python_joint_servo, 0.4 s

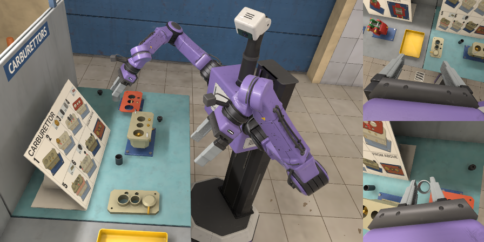R joints 134 57 64 113 61 86 33, 557 -233 158, 57 -3 -82, -4 -100 0, 34. L joints 146 72 88 95 54 132 -42, 447 396 372, 58 -8 -81, -30 -94 -12, 94. Torso joints 654. Base. Camera 737 890 929, -33 -70 -64, -93 36 8
right.servo_j([2.333, 0.987, 1.117, 1.975, 1.072, 1.497, 0.576])
right.gripper.move(0.034)
left.servo_j([2.541, 1.263, 1.537, 1.657, 0.936, 2.311, -0.740])
left.gripper.move(0.094)
torso.move(0.654)
base.move(0.000, 0.000, 0.000)

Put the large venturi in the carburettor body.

right.servo_j([2.349, 0.873, 1.248, 2.036, 1.220, 1.480, 0.528])
right.gripper.move(0.024)
base.move(0.000, 0.000, 0.001)
